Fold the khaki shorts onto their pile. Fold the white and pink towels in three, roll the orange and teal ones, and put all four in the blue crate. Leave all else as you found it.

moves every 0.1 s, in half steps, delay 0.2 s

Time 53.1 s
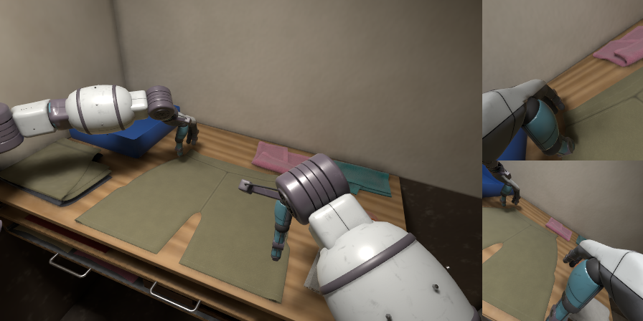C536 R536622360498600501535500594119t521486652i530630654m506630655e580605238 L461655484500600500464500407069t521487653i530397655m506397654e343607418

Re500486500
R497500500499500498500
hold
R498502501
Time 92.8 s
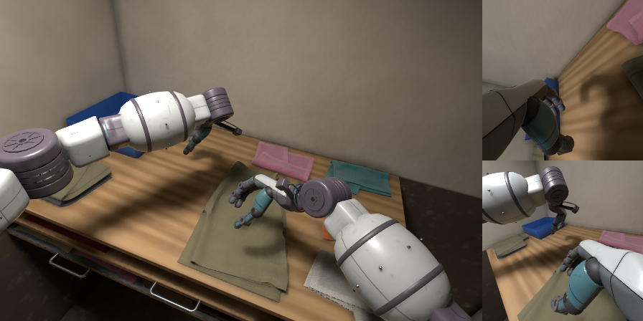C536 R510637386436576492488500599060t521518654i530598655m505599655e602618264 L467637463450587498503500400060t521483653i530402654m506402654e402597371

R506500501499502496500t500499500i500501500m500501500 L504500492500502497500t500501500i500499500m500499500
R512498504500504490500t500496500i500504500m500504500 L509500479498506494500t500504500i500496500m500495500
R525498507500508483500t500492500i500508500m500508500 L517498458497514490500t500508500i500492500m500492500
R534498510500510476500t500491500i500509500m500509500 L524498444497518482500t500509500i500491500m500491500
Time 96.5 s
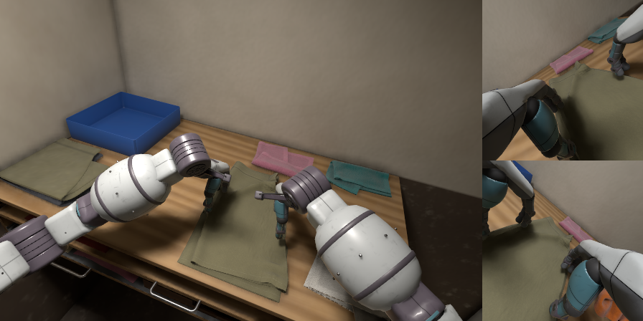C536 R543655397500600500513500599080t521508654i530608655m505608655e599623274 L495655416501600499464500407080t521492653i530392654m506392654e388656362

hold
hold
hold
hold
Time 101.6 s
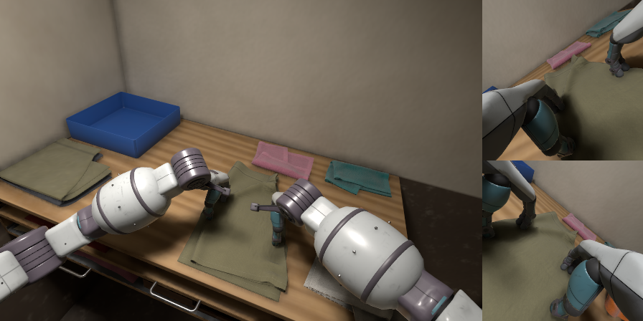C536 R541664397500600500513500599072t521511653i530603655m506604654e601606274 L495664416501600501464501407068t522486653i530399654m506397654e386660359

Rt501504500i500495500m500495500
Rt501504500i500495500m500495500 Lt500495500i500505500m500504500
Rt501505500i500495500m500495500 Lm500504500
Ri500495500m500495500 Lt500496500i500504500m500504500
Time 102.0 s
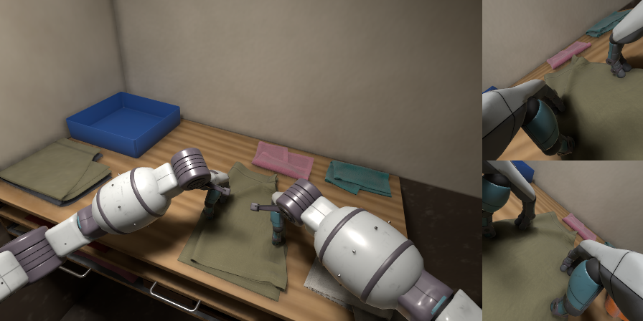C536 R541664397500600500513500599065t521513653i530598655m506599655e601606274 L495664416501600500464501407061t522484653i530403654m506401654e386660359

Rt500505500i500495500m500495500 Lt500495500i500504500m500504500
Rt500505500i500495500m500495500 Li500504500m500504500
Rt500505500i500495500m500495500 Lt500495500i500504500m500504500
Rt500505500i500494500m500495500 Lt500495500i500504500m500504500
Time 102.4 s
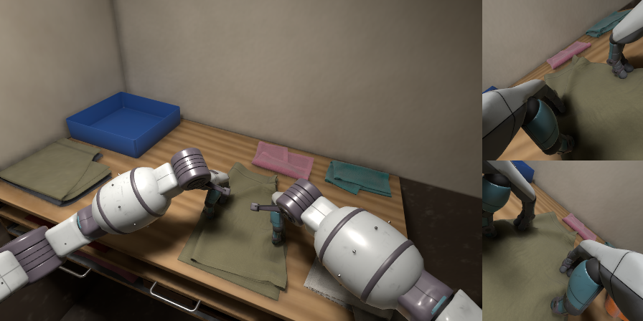C536 R541664397500600500512500599058t521516653i530594655m506594655e601606274 L495664416501600500464501407056t522482653i530406654m506404654e386660359

Rt500505500i500494500m500495500 Li499504500m500504501
Rt500506500i500494500m500495500 Lt500495500i499504500m500504501
Rt500506500i500494500m500495500 Lt500495500i500504500m500504500
Rt500506500i500493500m500495500 Lt500495500i500505500m500505500
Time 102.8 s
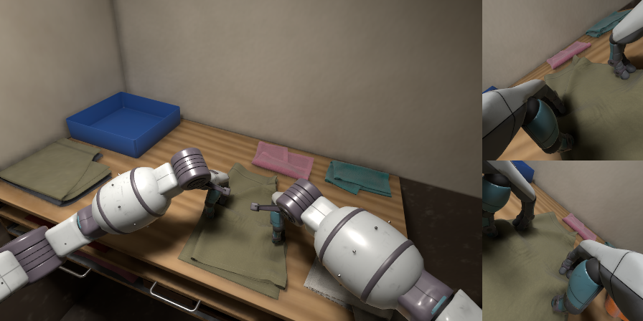C536 R541664397500600500513500599049t521519654i530588655m506589655e601606274 L495664416501600500464500407050t522479653i530409654m506408654e386660359

Rt500506500i500493500m500495500 Lt500495500i500505500m500505500
Rt500507500i500493500m500495500 Lt500494500i500505500m500505500
Rt500507500i500492500m500495500 Lt500494500i500505500m500505500
Rt500508499i500492499m500495500 Lt500494500i500505500m500505500
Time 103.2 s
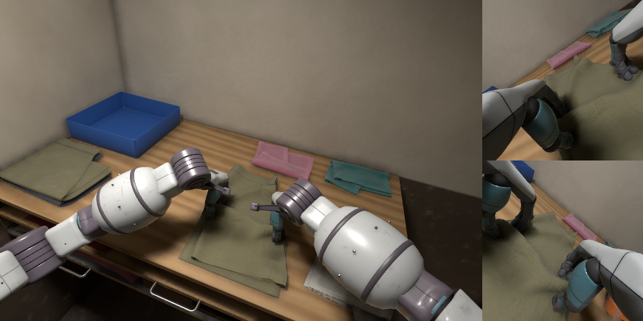C536 R541664397500600500512500599039t521524654i530582655m506584655e601606274 L495664416501600500464500407042t522476654i530414655m506412655e386660359

Rt500508499i500491499m500494500 Lt500493499i500505500m500505500
Rt500508499i500492499m500495500 Lt500493499i500506500m500505500
Ri499493500m500495500 Lt500493500i500506500m500505500
Rt500506500i499493500m500495500 Li500506500m500505500
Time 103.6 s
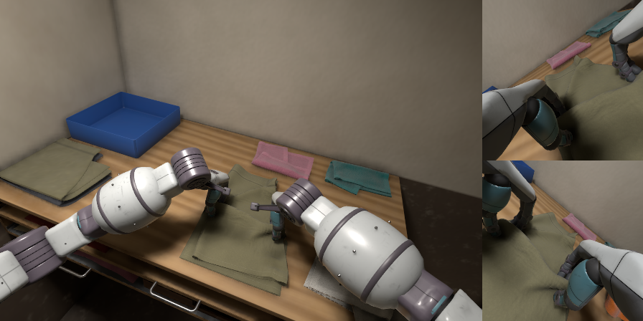C536 R541664397500600500512500599028t521529654i530576655m506579655e601606274 L495664416501600500464500407034t522472654i530418655m506417655e386660359

Rt500506500i500493499m500495500 Lt499495500i500507500m500505500
Rt500506500i500491499m500494500 Lt499493499i500507499m500505500
Rt500507500m500494500 Lt499492499i500507499m500505500
Rt500503500i500494499m500494500 Lt500492499i500507499m500505500
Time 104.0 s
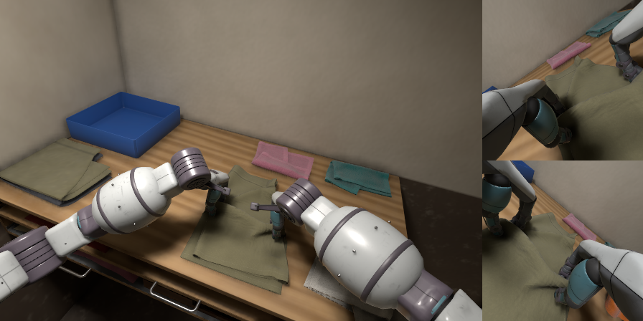C536 R541664397500600500512500599015t521535654i530568656m506572655e601606274 L495664416501600500464501407023t522467654i530425655m506422655e386660359

Rt500503499i500497499m500493499 Lm499505500
Rm500493499 Lt499498500i500506500m499505500
Rt501515497i499491497m500495498 Li500506500m500505500
Rt503529492i499485494m500493496 Li500507499m500506500
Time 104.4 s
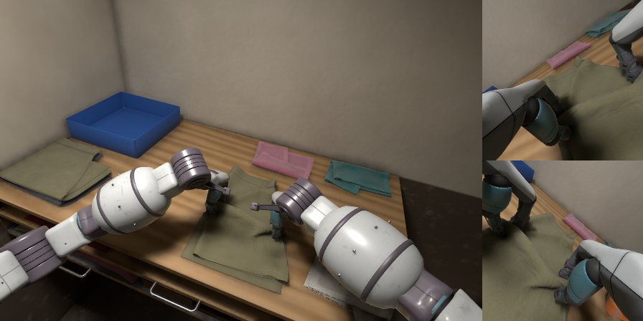C536 R541664397500600500512500599011t521535654i530564655m506568656e601606274 L495664416501600500464501407013t522462654i530431655m506427655e386660359

Rt504541485i498478489m501490493 Lt500493498i499505498m500502499
Rt504541484i498476488m501488493 Lt501479494i499513495m500506497
Lt503467488i498520491m501509495
Lt504461485i498525489m501511495
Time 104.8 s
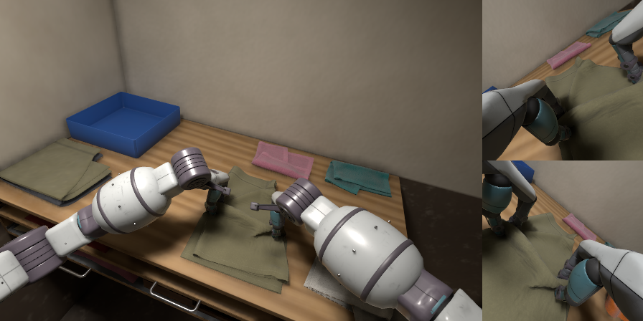C536 R541664397500600500513500599005t522538654i531562655m506565654e601606274 L495664416501600500464501407010t522463654i530435655m506432655e386660359

Li499525488
Lt504465486
Lt503465485i499526488m501510495
Lt503464485
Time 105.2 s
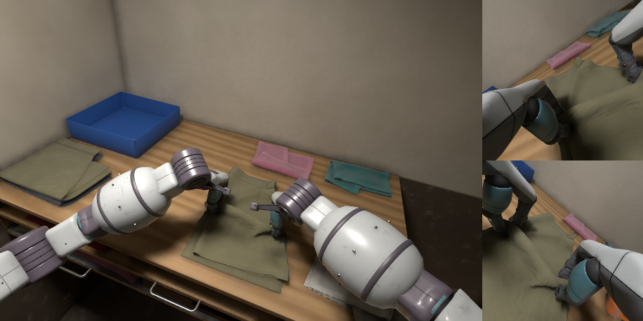C536 R541664397500600500513500599004t521539654i530563655m506565654e601606274 L495664416501600500464501407003t522458653i528435655m506434653e386660359

hold
hold
Lt503464485i499527488m500511495
hold
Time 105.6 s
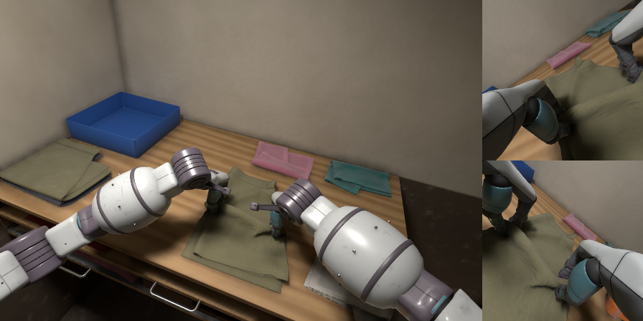C536 R541664397500600500513500599004t521539654i530563655m506565654e601606274 L495664416501600500464500407003t523458653i529435655m507434653e386660359

hold
Lt503463485
Lm500511495
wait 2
Lt503462484i497527487
hold
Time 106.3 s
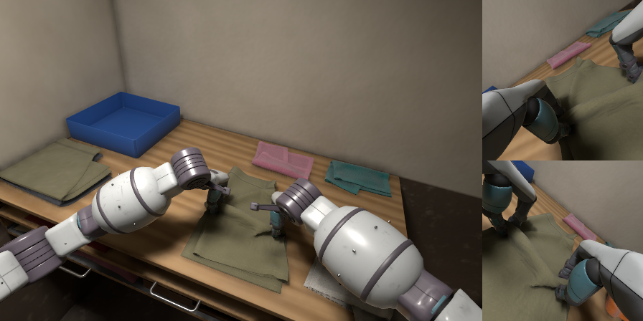C536 R541664397500600500513500599004t521539654i530563655m506565654e601606274 L495664416501600500464500407002t523458654i531436655m506435654e386660359

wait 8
R504502502 L500504503
R504494502 L500496503
R503482500 L501482502e493472515
R503468500 L500464500e484448526
R502452499 L497450500e480434531
R502446499 L497442500e485432530
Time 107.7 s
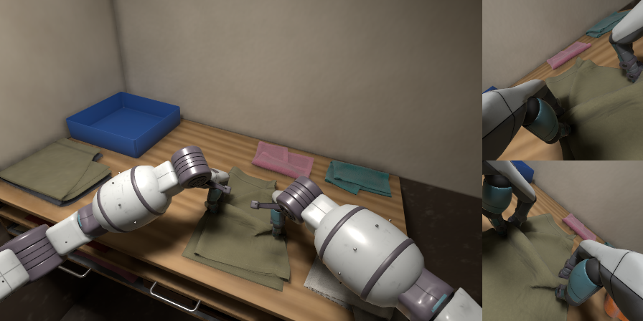C536 R541662397500600500513500599004t521539653i530563655m506564654e601606274 L495663416500600500464500407002t523458654i531436655m506435654e386658360

R500444500502500499500 L498440501502500499500e492442523
R500446500506502498500 L500440503504500499500e489444520
R500444500508502497500 L498442501508498497500e482442520
R500444497509502496500 L499442498511498495500e484452516
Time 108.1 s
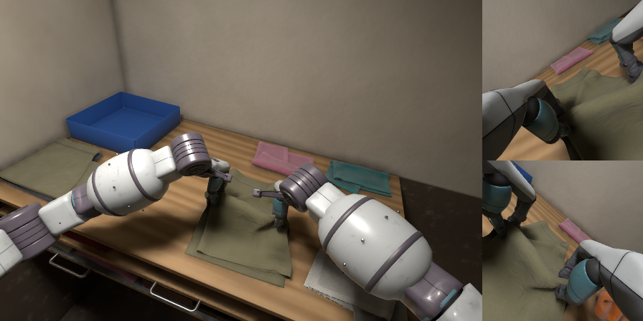C536 R541652397500600501513499599004t521539653i530563655m506564654e601604274 L495652416500600501464501407002t523458654i531436655m506435654e383645366

R500444497513502494500 L498440497513498494500e490468510
R500444497515502494500 L499442498514498492500e492478506
R500450497515502494500t505538485 L499448498515496494500
R500458497514502495500 L497458500515496494500
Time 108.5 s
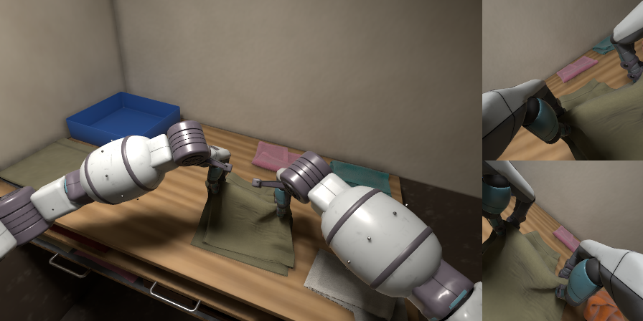C536 R541640397503600508514491599004t521539653i530563655m506564654e602602272 L495640416503600508465508407002t523458654i531436655m506435654e380636369

R500470500511502495500 L499470498511498495500
R500480500 L498480501508500497500
R500492500503500498500
hold
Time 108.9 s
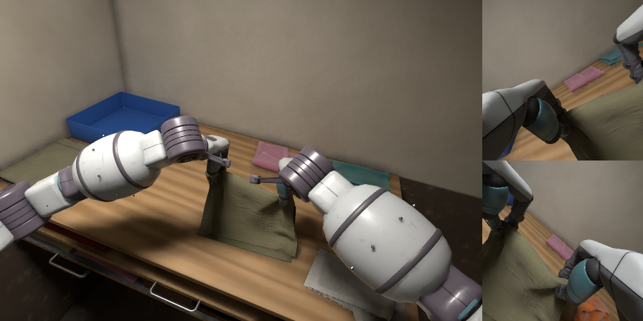C536 R542631397506598517515482597004t521540653i530563655m506564654e602601270 L495632416507598517468519407002t523458654i531436656m506435654e379633370

hold
L500498500
hold
hold
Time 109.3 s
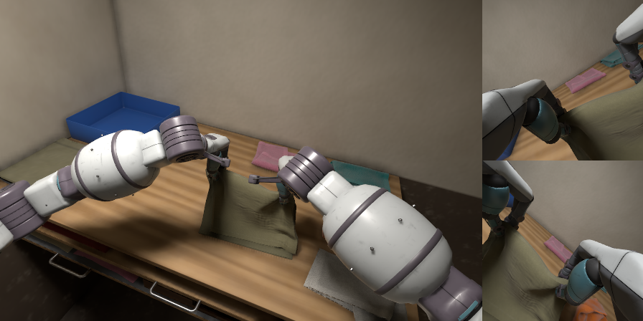C536 R541630397507598520515479597004t521540653i530563655m506564654e602601269 L495630416508598520468521408002t523458654i531436656m506435654e378633370

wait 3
R500494500 L497494500
R500486500502500499500 L497486500502500499500
R497472500506500498500 L496472501506500498500
R496460501508500497500 L494460502508500497500
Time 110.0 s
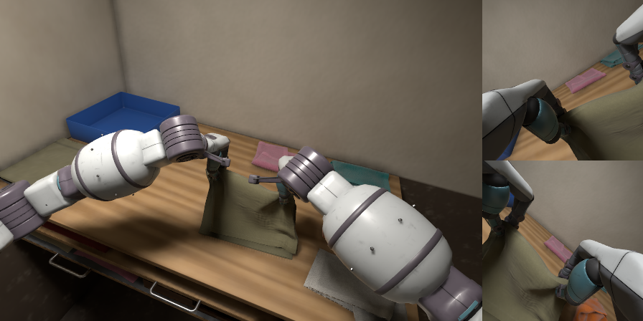C536 R541629397507598520515479597004t521540653i530563655m506564654e602601269 L495630416508598519468521408002t523458654i531436656m506435654e378633370

R493444500510500497500 L491444501511500495500
R490432503512500496500 L490432503513500494500m501511494e490468507
R485426503514500495500 L485422503514500495500e486462508
R482422506515500494500 L482420506515500494500e483462507
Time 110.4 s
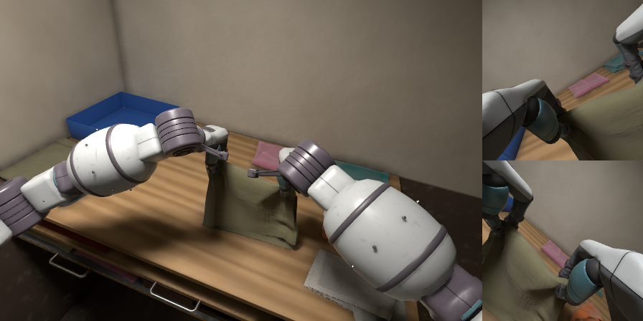C536 R541621398509596525515474595003t521540653i530563655m506564654e602600270 L494622417510596525468526409002t523458654i531435656m506435654e378630371

R480426507517500496500e494482516 L479426508514500492500
R479434508515500497500e494482516 L477432509513500494500
R477444509512500496500 L474444508512500496500
R477460509508500497500 L474460508509500499500
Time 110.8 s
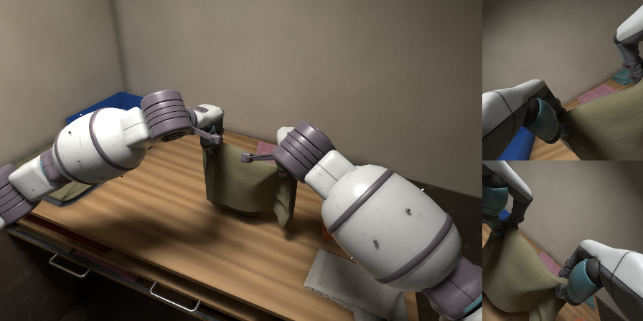C536 R537606399512593535514463592003t521540653i530563655m506564654e601597273 L491606418514593534470537412002t523458653i531435656m507434654e374622372

R475474510506500498500m501488494 L474474511506500498500
R472488512504500499500 L472488512504498499500
R470494514504500499500t505538485 L468494513504498499500
R466496514504498499500 L466494514504500499500
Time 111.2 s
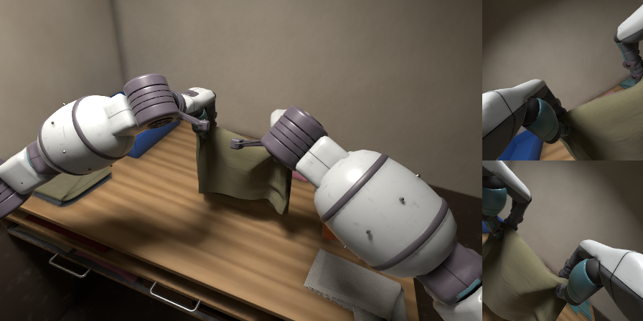C536 R532596401513590541514457589003t521540653i530563655m505565655e600595277 L486596420516590540470543415002t523458653i531435656m507434654e370619372

R463498514504498499500 L462496515503500500500
R460496516 L460498516503498500500
R457496518503500500500 L457496518503498500500e459500494
R455496520503498500500 L452496519503498500500e457498494
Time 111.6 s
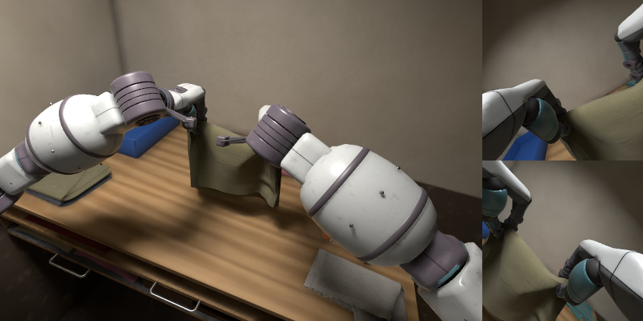C536 R525595405513589544513454588003t521540653i530564655m505564655e598594284 L479595423516589543471545416002t523458653i531435656m507434654e364620372

R452496519503498500500e483488542 L449494519503498500500e455500492
R448496520503498500500e482488544 L448496520503496500500
R445496522503498500500e477488551 L445496522503496500500
R441500524503498500500e475488552 L441498524503496500500
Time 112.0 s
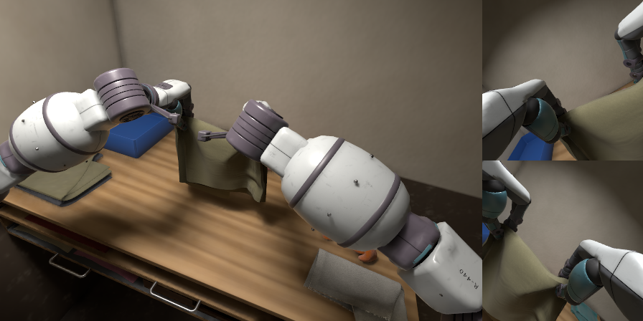C536 R516595409512588546512453587003t521541653i530564655m505565655e595593293 L469595427515588545472547416002t523458653i531435656m507434654e356621370

R440498526503498500500e470492558 L438500527503496500500
R437496525503498500500e467494560 L435498526503496500500
R434498527503498500500e466488559 L432496526503496500500
R431500527503498500500 L428502526500496500500
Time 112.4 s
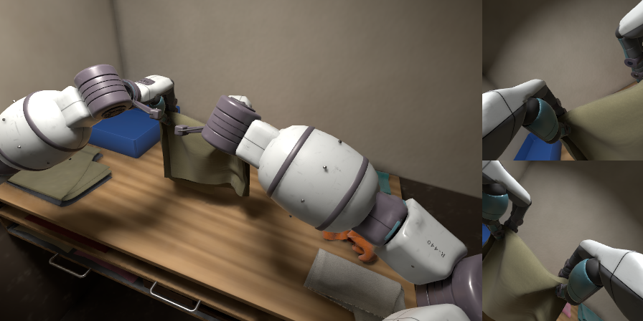C536 R505594413511587547511451587003t521541653i530564655m505565655e589590304 L459594432513588546474548416002t523457653i531435656m507434654e346622368

R428494529503496500500 L428496529502494499500
R426498530501496502500 L426496530503494500500
R424500532e451490562 L422498531501494502500e448498478
R420498532501498502500e448486561 L420498532501494502500e447498477
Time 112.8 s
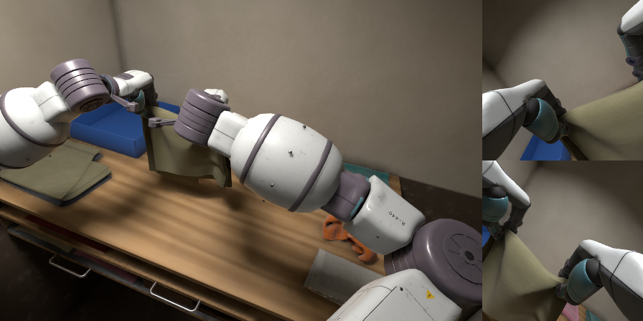C536 R491594419509587549511450586003t521541653i530564655m505565655e581588317 L444594437512587547477549416002t523457653i531435656m507434654e336623364

R415498533502496503500e445488561 L415498533503494500500e448500475
R415500533e441494559 L415500533501494502500e447504474
R420500532501496502500e442494556 L418498533500494500500e454500476
R426498530501496502500e444494549 L423498530500494500500e459500477
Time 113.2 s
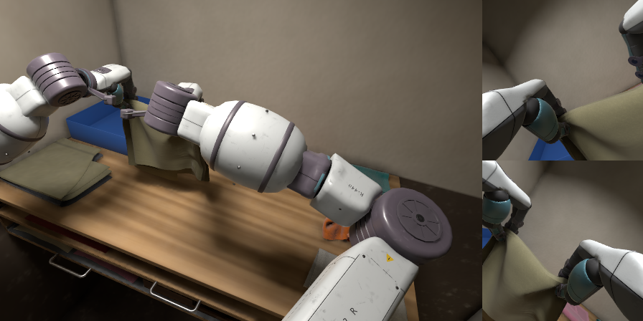C536 R474593426507587549509450586003t521541653i530564655m505564655e570586330 L428594444509587549480550416002t523457653i531435656m507434654e326623360

R440498526e453496538 L437498525501496502500e466502480
R452498519501498502500e462496529 L449498519503496500500e474500484
R468498513501498502500 L466500511
R481498508 L480500507500498500500
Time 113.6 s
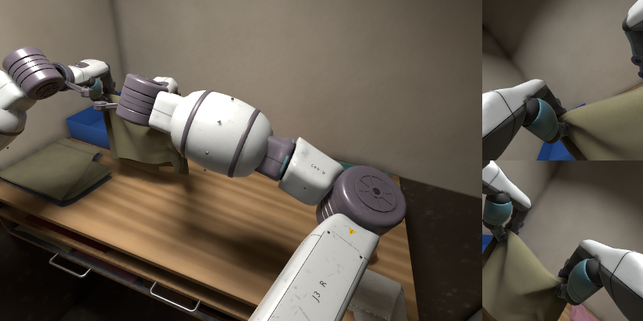C536 R458594432505587550508450586003t521541653i530564655m505564655e558585341 L411594451507587549483549415002t523457653i531435656m507434654e317623355

L492500503
L498498501
hold
hold
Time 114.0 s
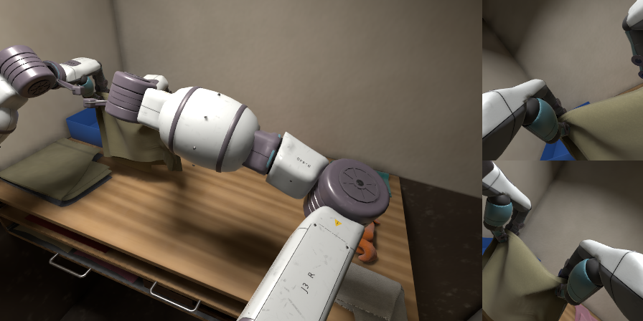C536 R451594435504587550508450586003t521541653i530564655m505564655e553584344 L405594453506587549484550415002t523457653i531435656m507434654e315624353

hold
hold
hold
hold
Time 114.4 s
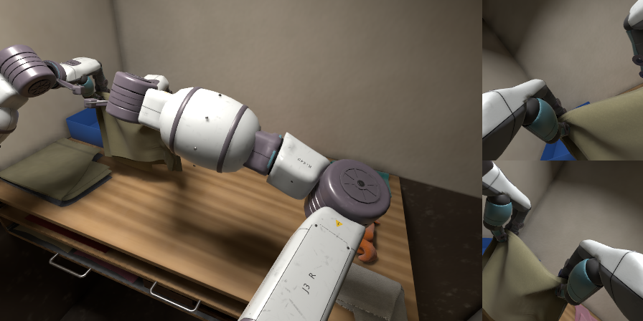C536 R451594435503586550508450586003t521541653i530564655m505564655e554585344 L405594453506587549484550415002t523457653i531435656m507434654e315623353

hold
hold
Le507510503
Le526534509
R500498500 Le544554513
